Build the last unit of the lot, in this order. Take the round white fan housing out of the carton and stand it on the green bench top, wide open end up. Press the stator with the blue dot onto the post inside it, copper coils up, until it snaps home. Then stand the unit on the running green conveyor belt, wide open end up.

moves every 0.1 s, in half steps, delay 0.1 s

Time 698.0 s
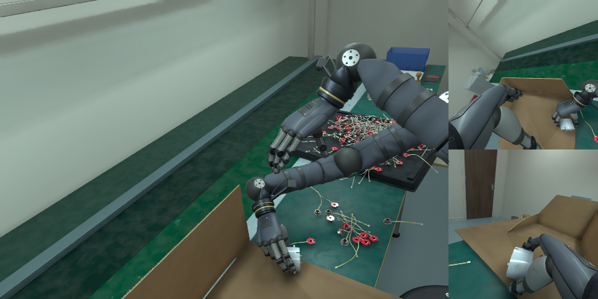C530 R528684415539583460479466408064t516504626i524583626m506583624r490543556l478541551e585653482 L531599407500600500598500520096t515512623i521394624m504394625r487393622l472396602e602584355

hold
hold
hold
hold
hold
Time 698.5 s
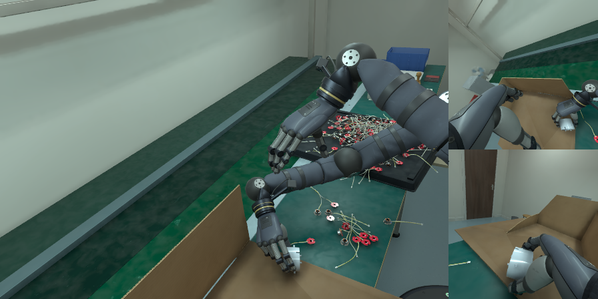C530 R528684415539583460479466408064t516504626i524583626m506583624r490543556l478541551e585653482 L531599407500600500598500520096t515512623i521394624m504394625r487393622l472396602e602584355

hold
hold
hold
hold
hold
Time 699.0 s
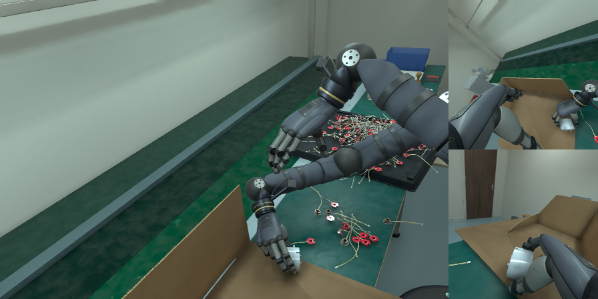C530 R528684415539583460479466408064t516504626i524583626m506583624r490543556l478541551e585653482 L531599407500600500598500520096t515512623i521394624m504394625r487393622l472396602e602584355

hold
hold
hold
hold
hold
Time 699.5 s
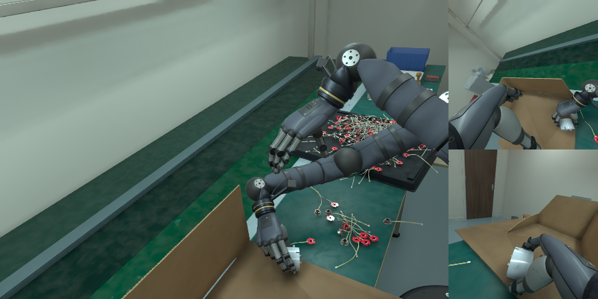C530 R528684415539583460479466408064t516504626i524583626m506583624r490543556l478541551e585653482 L531599407500600500598500520096t515512623i521394624m504394625r487393622l472396602e602584355

hold
hold
hold
hold
hold
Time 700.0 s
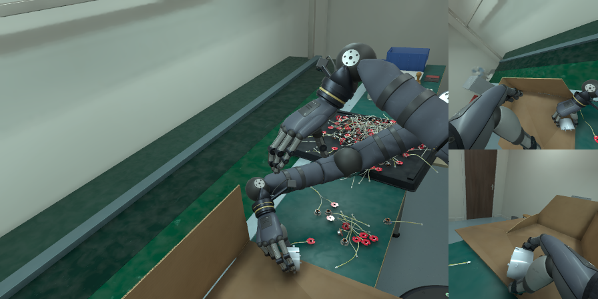C530 R528684415539583460479466408064t516504626i524583626m506583624r490543556l478541551e585653482 L531599407500600500598500520096t515512623i521394624m504394625r487393622l472396602e602584355

hold
hold
hold
hold
hold
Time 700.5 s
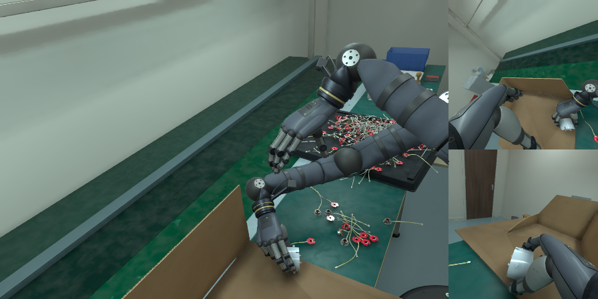C530 R528684415539583460479466408064t516504626i524583626m506583624r490543556l478541551e585653482 L531599407500600500598500520096t515512623i521394624m504394625r487393622l472396602e602584355

hold
hold
hold
hold
hold
